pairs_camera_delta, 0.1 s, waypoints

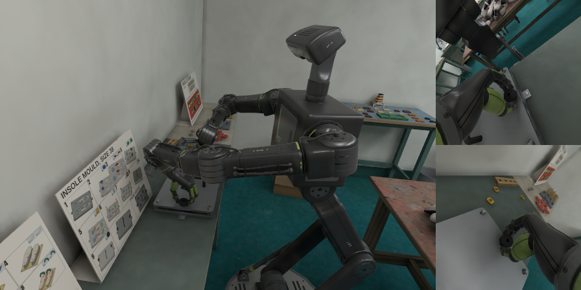R -95 91 1264, -5 90 44, -29 -43 85, 27, tips 16 25 124, 24 66 125, 6 67 126, -10 43 56, -22 42 51. L -130 210 1016, -5 90 44, -99 -10 8, 27, tips 14 -26 124, 24 -68 125, 7 -68 125, -11 -43 55, -22 -42 51. Base. Camera 699, 5 -90 -44

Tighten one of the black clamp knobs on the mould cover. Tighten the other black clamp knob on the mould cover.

R: position x=+1 y=-1 z=+0 rotation rx=-0.4 ry=+3.3 rz=+1.6 grip=-14 thumb thumb_x=+0 thumb_y=+11 thumb_z=-2 index index_x=-1 index_y=-6 index_z=-1 middle middle_x=+0 middle_y=-7 middle_z=-2 ring ring_x=+0 ring_y=+0 ring_z=+0 little little_x=+1 little_y=-1 little_z=+1 | L: position x=+0 y=+0 z=-1 rotation rx=-0.5 ry=-0.3 rz=-0.1 grip=-14 thumb thumb_x=+1 thumb_y=-9 thumb_z=-2 index index_x=-1 index_y=+8 index_z=-2 middle middle_x=+0 middle_y=+4 middle_z=-1 ring ring_x=+0 ring_y=+1 ring_z=+0 little little_x=+1 little_y=+0 little_z=+1 | base forward=+0 left=+0 turn_left=+0.0
